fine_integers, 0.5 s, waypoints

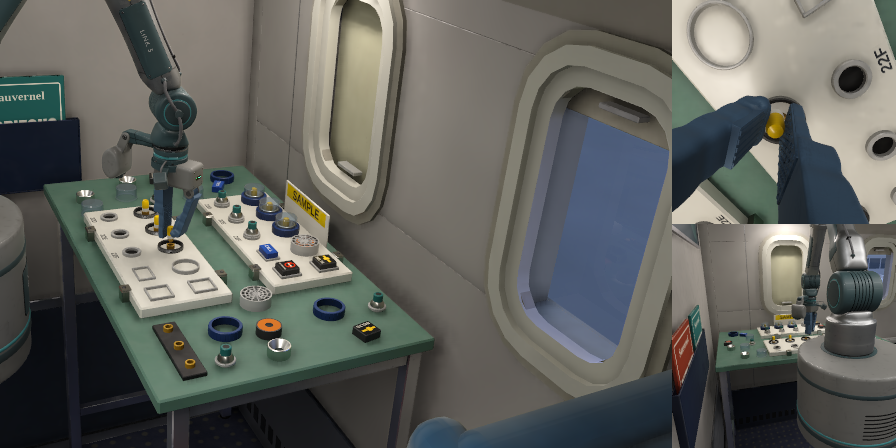R 432 -22 67, -3 1 -100, -66 75 2, 13. Base. Camera -18 -1403 755, 47 78 -41, 88 -47 9
43173,-2176,6658,11020,-29197,-285,1274,0,0,0

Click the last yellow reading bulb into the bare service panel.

43583,-579,6058,11011,-29329,-459,1003,18,28,-7
